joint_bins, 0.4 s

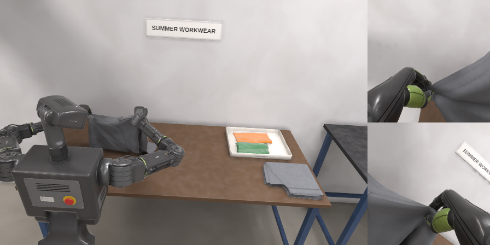R joints 68 42 -63 97 20 -53 56, 674 -180 295, 57 6 -82, 81 8 58, 0, tips 15 46 120, 16 61 125, 3 58 124, -13 54 121, -28 56 109. L joints 79 36 -80 93 16 -58 73, 685 135 280, 57 -3 -82, -82 2 -57, 0, tips 20 -50 120, 22 -60 127, 4 -50 123, -12 -50 121, -27 -52 110. Torso joints 456. Base. Camera -763 -456 1154, 85 0 -52, 3 -100 5

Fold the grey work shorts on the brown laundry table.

123 132 129 136 124 126 132 0 128 128 128 128 128 128 128 128 128 128 128 128 128 128 128 125 131 128 136 124 124 131 0 128 128 128 128 128 128 128 128 128 128 128 128 128 128 128 128 128 128 128
